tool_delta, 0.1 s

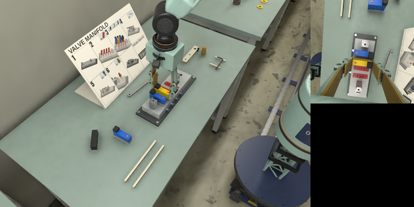R 35 767 696, 0 100 0, -83 0 56, 75. Camera 1733, 0 78 63, 100 0 0

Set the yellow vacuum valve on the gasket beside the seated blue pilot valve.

R500500500500500500510
